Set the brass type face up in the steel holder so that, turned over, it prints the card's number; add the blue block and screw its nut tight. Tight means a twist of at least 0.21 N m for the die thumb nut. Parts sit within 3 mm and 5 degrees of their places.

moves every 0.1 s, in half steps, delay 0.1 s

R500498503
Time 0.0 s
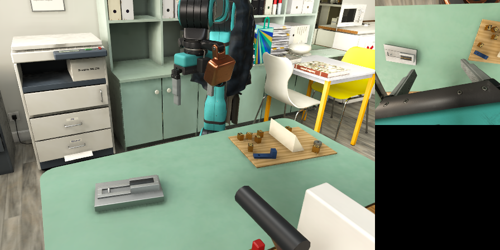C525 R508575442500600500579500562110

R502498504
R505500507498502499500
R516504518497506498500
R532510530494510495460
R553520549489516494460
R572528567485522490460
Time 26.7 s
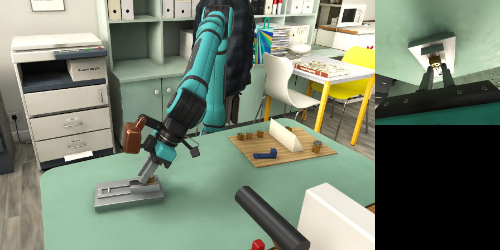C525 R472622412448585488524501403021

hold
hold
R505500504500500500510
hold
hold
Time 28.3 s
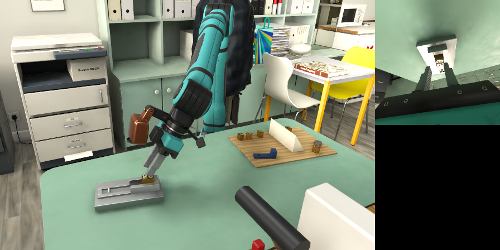C525 R477617416449584485529500404028

R596496591501470498500
R604498597500468497500
R609498601500466497500
R609498604500466497500
R608498602501464498500
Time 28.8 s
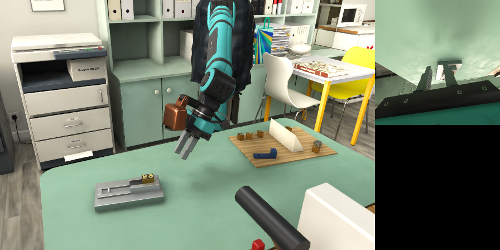C525 R500617437454585473552500415028

R608498602501464498500
R609498601501466498500
R611498602500466497500
R611500602501466496500
R609500601502464497500
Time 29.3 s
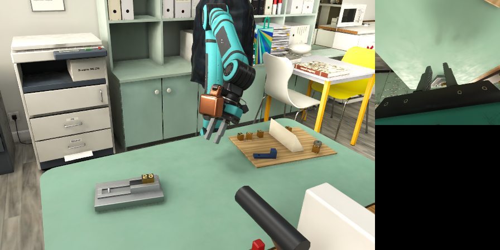C525 R525617460463585461574501432028

R609500601502464497500
R607498600501466498500
R604498597502466497500
R598500589502468497500
R585506577502472497500
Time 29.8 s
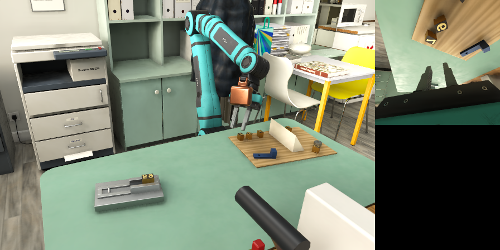C525 R550617483475585453589501455028

R569510562502478497500
R545520540502486497500
R526526523
R511524509501498498500
R505518504
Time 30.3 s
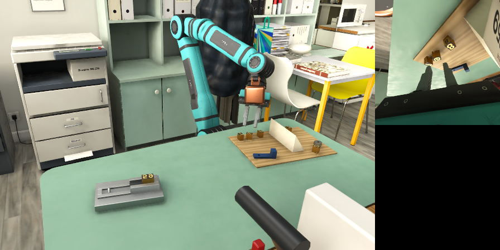C525 R562621494482585451594500467028

hold
hold
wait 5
R500500497
hold
hold
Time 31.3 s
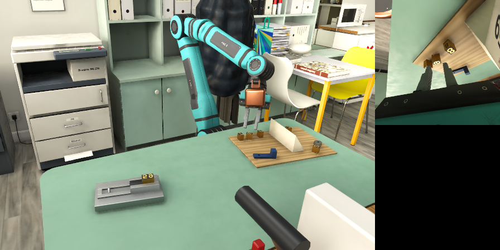C525 R562623494483586452594500467028

hold
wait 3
R499504502
R499510502
R499520502498498499500
R500528500
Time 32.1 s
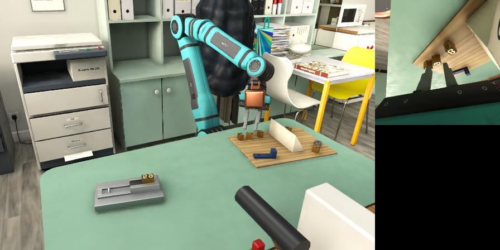C525 R562624494483586451594500467028

R500526500
R500518500
hold
R499502502
hold
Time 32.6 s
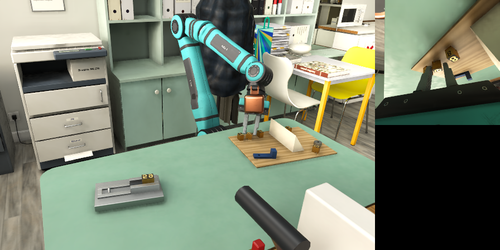C525 R562629494483585451595500468028

R500500500500500500484
R500498500
hold
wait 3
R500494500
R500484500
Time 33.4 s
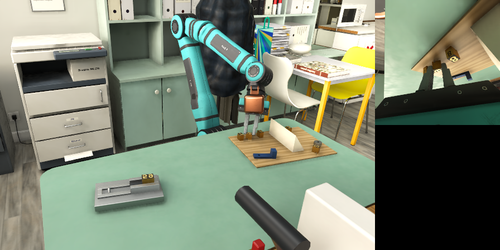C525 R562629494483586451595500468021

R498466499
R494448495500496500500
R483434486500488500500
R469432475500480500500
R457446464500474500500
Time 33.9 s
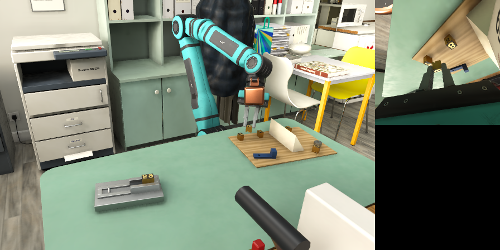C525 R560619492486586451596500472021

R452466457500470500500
R449478455499468502500
R446484452497466500500
R443490453497466500500
R443498453499466502500
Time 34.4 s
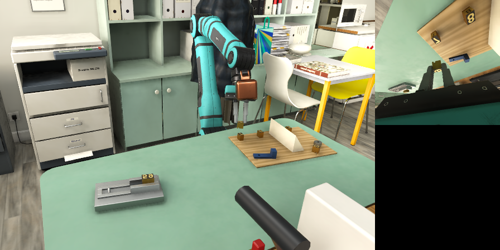C525 R549612482499586449600499497021

R444498451499464502500
R440498447499462502500
R433498443499458502500
R429500439499454502500
R420500430500448500500
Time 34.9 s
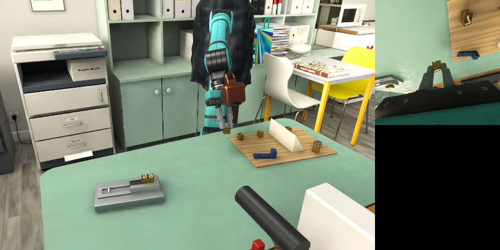C525 R535612470515586450596500528021

R409500421500442500500
R398498413500436500500
R392498408500432500500
R390500406500430500500
R390500406500430500500
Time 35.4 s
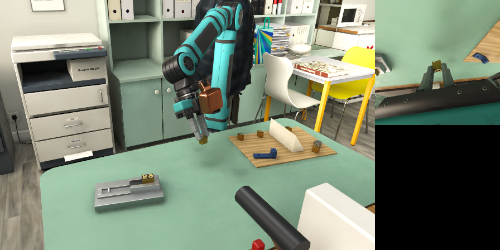C525 R513612451536586463571500570021

R394500409499430502500
R394498409499430502500
R396498409500430500500
R395498407500430500500
R400500411500432500500
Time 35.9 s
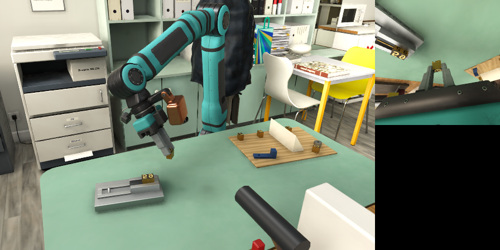C525 R488612429551585488523500597021

R405498418500438500500
R421500433500448500500
R440504447500460500500
R463512469499474502500
R482520484500486503500
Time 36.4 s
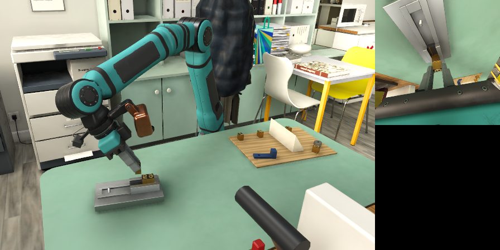C525 R469613412551585510480500598021

R494522495
R499522502500498500500
R500518503
R500510503
R500504500
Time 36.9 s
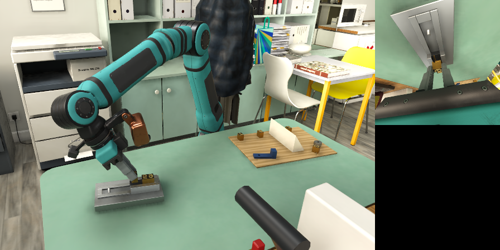C525 R467618411551585512476500597021

hold
R500498503
hold
hold
hold
hold
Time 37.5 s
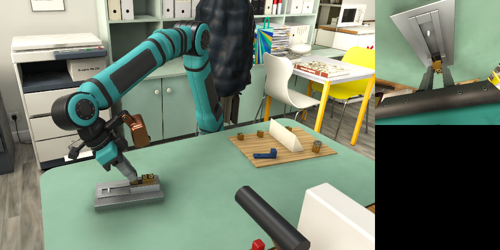C525 R467619411550585512476500597021

hold
R500494503
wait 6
R502498504
R503500505
R507506508
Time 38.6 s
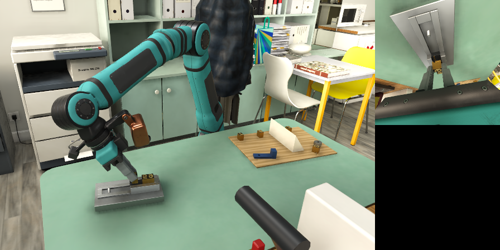C525 R467619411550585512476500597021

R511510509
R512514507
R511514506
R506508505
R505504504
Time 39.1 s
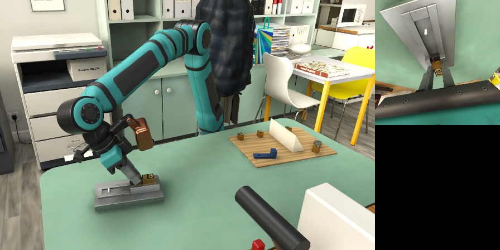C525 R470622412551585513476500597021

R505500504
R506500505
hold
hold
R505502504500500500510
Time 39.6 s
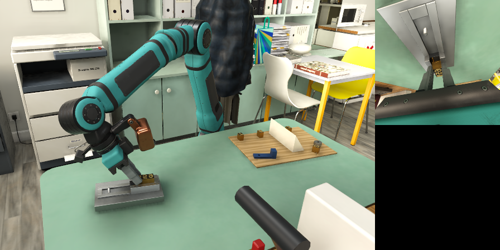C525 R470622412550586512476500597021

hold
hold
R500496503
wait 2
R500492503
R502484504
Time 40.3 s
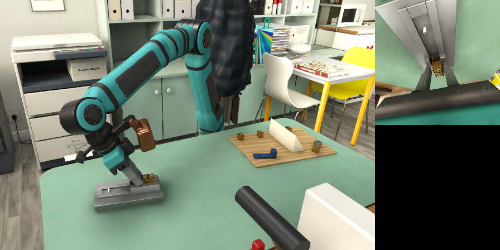C525 R471623412550585512476500597031

R509464507500504500500
R521448512500510500500
R545436520500524500500
R571438530500536500500
R598450541498548499500
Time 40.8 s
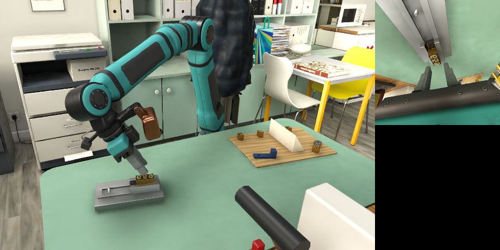C525 R476613414551585508485500599031

R617468549498558499500
R627484552500564497500
R629492553500566497500
R629496553498566499500
R630498554498566499500
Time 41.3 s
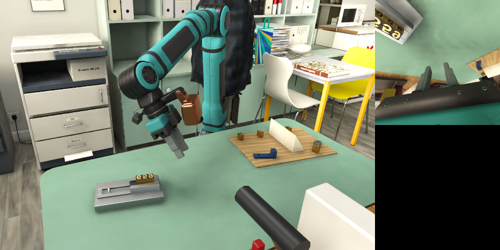C525 R504608425550585484532499595031

R632498555497566498500
R632498555497566498500
R629496556498566499500
R628496554498566499500
R620498551497560500500
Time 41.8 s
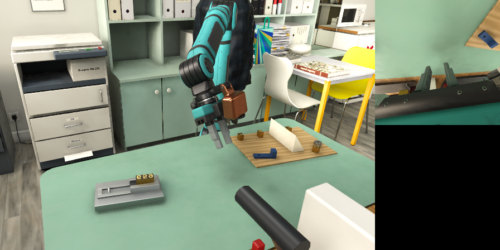C525 R534608437535585460576500565031

R611498546496554499500
R602498542496550499500
R597496538498548499500
R593496537498546499500
R591498536498546499500
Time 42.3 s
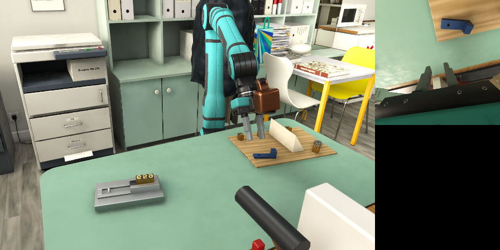C525 R558608447514584448596501527031

R590498538498546499500
R588496536498546499500
R591496536498546499500
R593498537498546499500
R597500538498548499500
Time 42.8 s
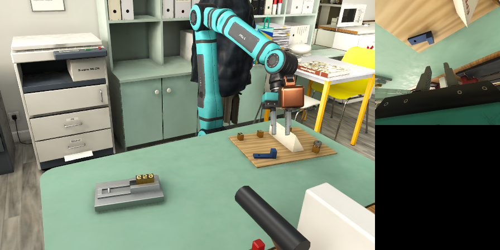C525 R580608455494583445600501491031

R602500542498552499500
R609500545500556500500
R609500545500556500500
R603502543500554500500
R582512534501542498500
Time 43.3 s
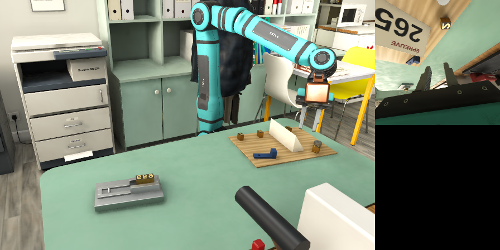C525 R604608464472582451587500451031

R557524524501530498500
R530538513503518500500
R512550507
R503554502
R500550503
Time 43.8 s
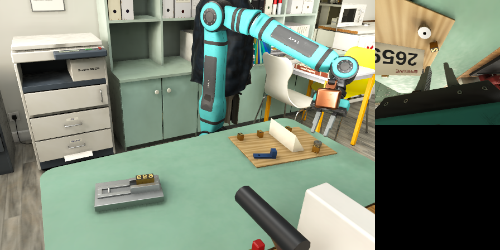C525 R615616468463583457576501435031

R499536502
R499522502
hold
hold
hold
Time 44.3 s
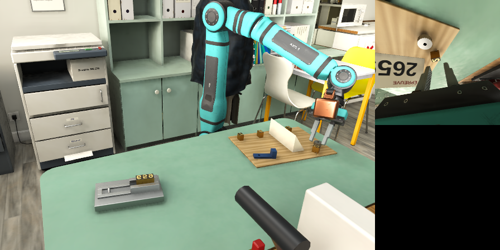C525 R615623468463583458576501436031

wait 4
R497498500
hold
hold
R497498500
hold
hold
hold
R499498502
hold
hold
R499502502
R499508502498502499500
R499520502
R500528500
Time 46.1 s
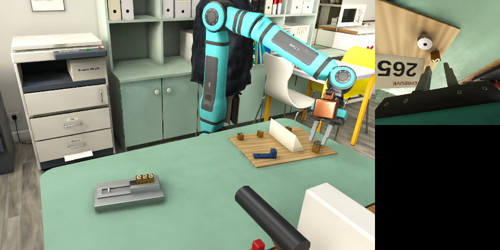C525 R614623468463583457576500435031

R500526500
R499516502
R499506502
hold
hold
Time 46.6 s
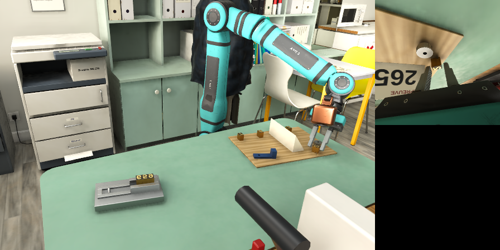C525 R615628468463583457576500435031

R499498502500500500481
hold
hold
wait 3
R499492502
R497484500
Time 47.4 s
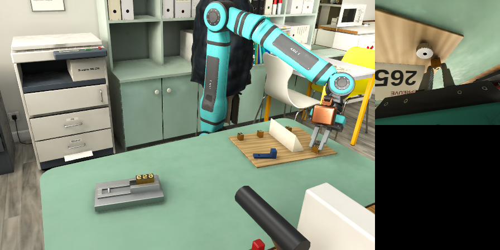C525 R615629468463583457576500435021

R490464497
R476444491498502499500
R452428483498506499500
R429424474500508500500
R403428465500510500500
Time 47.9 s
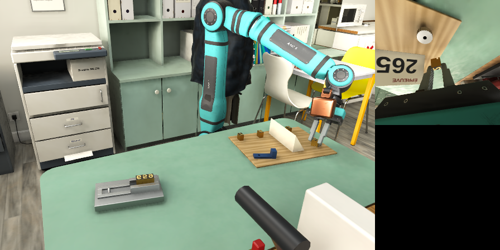C525 R611620467463583457575499434021

R385438458500514500500
R373456454499516502500
R370474452499516502500
R369488450499514502500
R369496450499514502500
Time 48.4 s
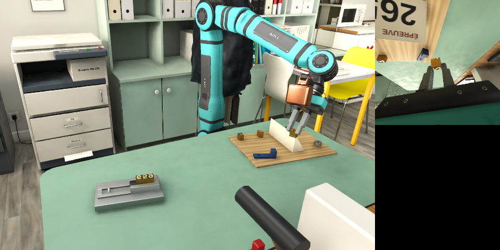C525 R585608457460583462568499426021

R369498450499516502500
R369498450498516503500
R367498452499516504500
R367498452500516503500
R369498450499516502500
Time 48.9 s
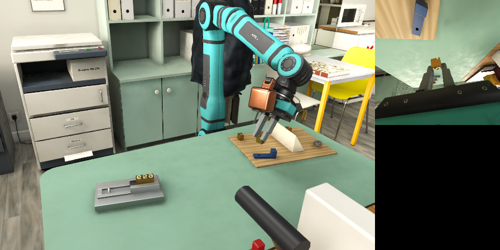C525 R555608445455583467558500419021

R369498450499516502500
R369498450499514502500
R367498452499514502500
R369496450499516502500
R370498452499516504500
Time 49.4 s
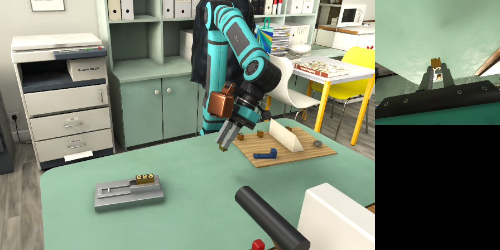C525 R525608434452583473548500412021

R369498450499516504500
R369498450500516503500
R369498450499516502500
R370498452499514502500
R372498453499514502500
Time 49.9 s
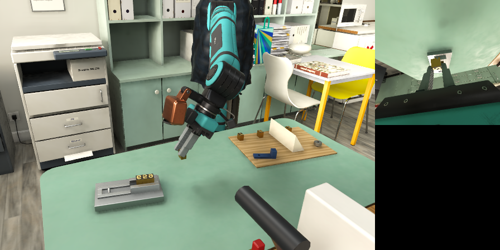C525 R494608422448583480536500407021

R376498454500514503500
R391500460500514503500
R411504468499512502500
R439512477
R463522486499504502500
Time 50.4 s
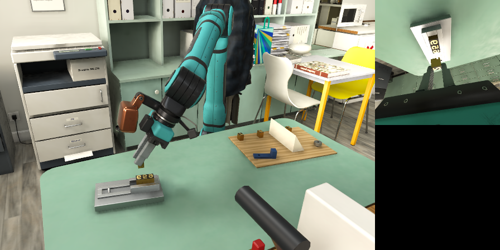C525 R468608412446583486526500403021

R484530495
R496536499
R499534502
R500528503
R500518503
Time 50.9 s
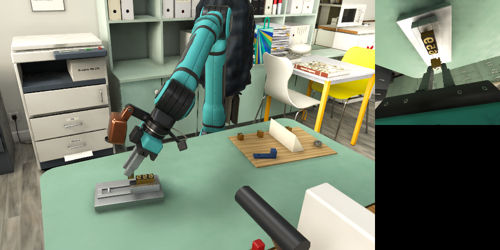C525 R463615410445582486524500403021

R500508503
hold
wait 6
R502496504
hold
hold
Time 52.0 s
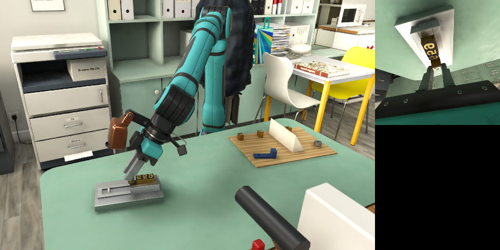C525 R463618410445582486524500403021

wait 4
R500498503
R502500504
R503506502
R505512504
R503516502
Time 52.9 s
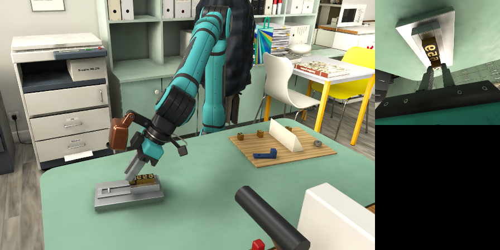C525 R463619410445582486524500403021

R503514502
R503510502
hold
R505500504
R505500504
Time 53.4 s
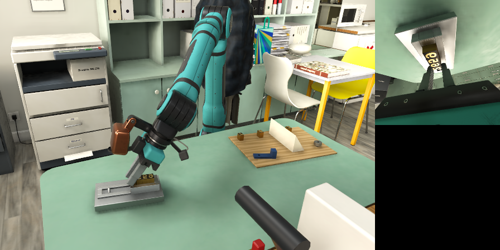C525 R464622410445582486524500403021

R505500504
hold
hold
R502500504501500498510
hold
hold
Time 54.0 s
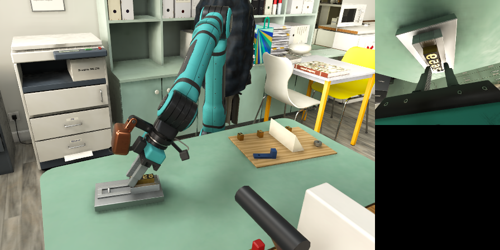C525 R464622410445583487524500403031

hold
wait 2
R502490501
R502480501
R503464502
R505454507
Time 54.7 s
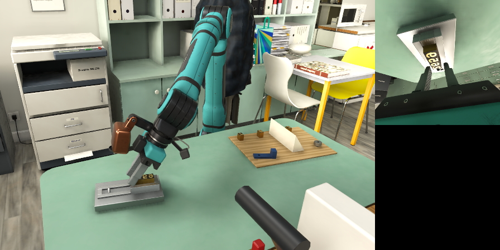C525 R464621410445583487524500403031

R519458512
R535470520500502500500
R562484531501504498500
R586492542500506497500
R609496552501506496500
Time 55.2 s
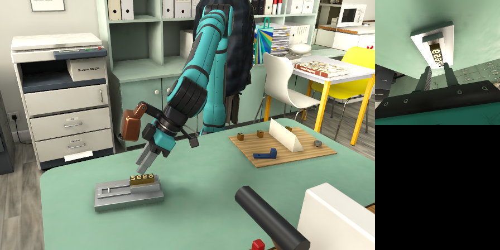C525 R472614414446583488523501403031

R620496558501508496500
R626498560502508494500
R627498562502508494500
R627498562501508493500
R626498563501508493500
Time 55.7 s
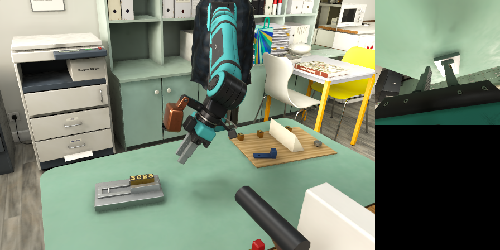C525 R500614427448585491517500401031

R627498562501508493500
R627498562502508494500
R629500563502508494500
R629500563502508494500
R627498562501508493500
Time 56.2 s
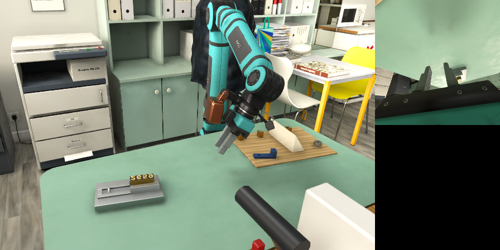C525 R530614441450587494511500401031

R628498560502508491500
R627498562502508491500
R626500560502508494500
R612502555502508494500
R597506548502506494500
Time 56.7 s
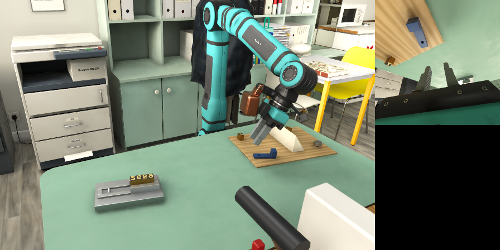C525 R559614454454589497505500400031

R570518534501506496500
R547530524501504496500
R524540511
R511540506
R503530502
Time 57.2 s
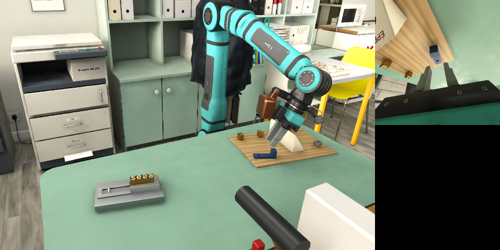C525 R572620460456590499502500400031

R500518503
hold
hold
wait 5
R497498500
hold
